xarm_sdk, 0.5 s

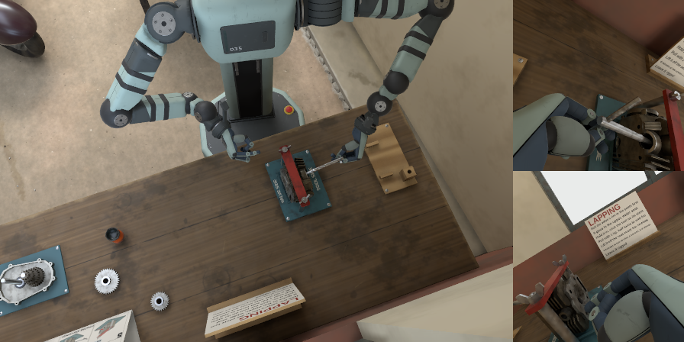R 378 -13 101, 28 94 -17, 96 -29 -1, 0, tips 17 37 67, 15 40 104, 5 37 62, -8 34 55. L 435 208 118, 19 -94 -28, -70 -33 63, 0, tips 12 -49 99, 19 -38 103, 4 -32 99, -8 -36 46. Base. Camera 834 -45 1335, -31 2 -95, 13 99 -2
right.set_servo_cartesian([377.5, -13.3, 100.8, -175.5, -80.2, 69.0])
right.set_gripper_position(0)
right.move_thumb(17.4, 37.2, 67.3)
right.move_index(14.7, 40.1, 104.2)
right.move_middle(5.1, 36.8, 62.1)
right.move_ring(-8.1, 34.1, 55.3)
left.set_servo_cartesian([435.4, 208.4, 118.4, 114.2, -46.0, -6.6])
left.set_gripper_position(0)
left.move_thumb(12.5, -48.6, 98.7)
left.move_index(19.0, -38.2, 103.4)
left.move_middle(4.1, -31.7, 99.3)
left.move_ring(-8.5, -36.2, 46.5)
base.move(0.0, 0.0, 0.0)

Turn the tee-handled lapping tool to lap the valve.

right.set_servo_cartesian([377.9, -13.8, 100.6, -175.4, -80.2, 68.8])
right.move_thumb(17.8, 37.0, 67.5)
right.move_index(14.9, 39.5, 104.0)
right.move_middle(5.2, 36.8, 62.0)
right.move_ring(-8.1, 34.1, 55.2)
left.set_servo_cartesian([435.5, 208.3, 133.5, 108.0, 18.3, 17.5])
left.move_thumb(18.7, -74.5, 78.1)
left.move_index(13.2, -21.4, 93.0)
left.move_middle(3.2, -22.4, 91.9)
left.move_ring(-8.5, -36.3, 46.7)
base.move(0.0, 0.1, 0.0)
